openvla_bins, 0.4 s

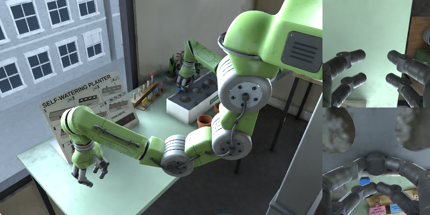R 131 -116 1507, -9 73 68, -69 45 -58, 21, tips 18 -18 146, 18 19 146, -18 6 143, -18 -6 143. L -235 237 914, 0 79 61, -68 45 -58, 28, tips 18 22 146, 18 -22 146, -18 -22 146, -18 22 147. Base. Camera 1744, 0 -79 -61

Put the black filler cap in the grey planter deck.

128 135 132 128 128 128 12 128 129 127 128 126 126 128 127 127 128 130 126 128 128 128 128 128 128 57 128 128 128 128 128 128 128 128 128 128 128 128 128 128 128
